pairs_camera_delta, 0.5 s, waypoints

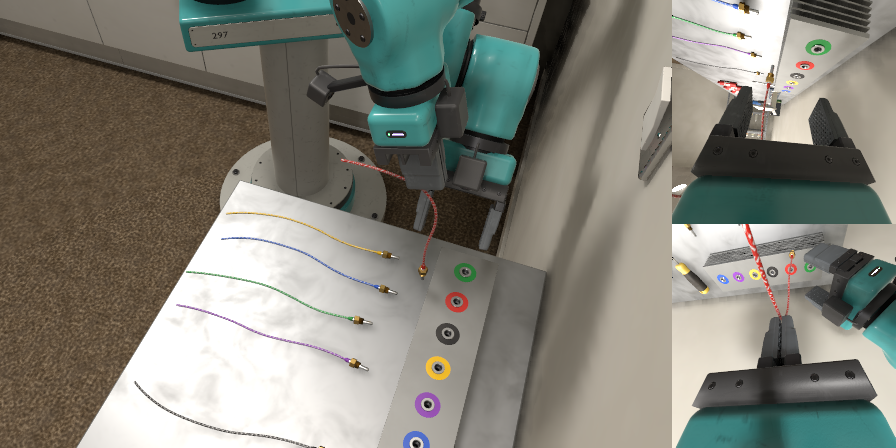R 92 -51 603, 26 71 65, 35 -70 63, 1. L 146 5 734, -24 94 23, 94 28 -19, 71. Camera 739, 1 -59 -81

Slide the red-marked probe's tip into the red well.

R: grip=+2 | L: position x=+0 y=+0 z=+0
